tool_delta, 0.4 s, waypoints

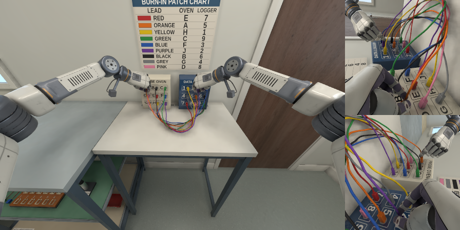R 141 249 603, -2 70 71, -100 1 -4, 0, tips 16 38 124, 17 53 125, 6 44 68, -10 40 60, -21 39 55. L -146 250 609, 5 71 71, -100 0 7, 0, tips 15 -39 123, 17 -54 125, 6 -44 68, -10 -40 60, -21 -40 54. Base. Head 0 34. Camera 399, 0 56 83, 100 0 0

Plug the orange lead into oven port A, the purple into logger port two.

R492498506499500499500t500505499i500496499m500500497r500502497l500501498 L493502505501500501500t501490497i502509496m500499496r500499497l500499497 B500500500 E499500
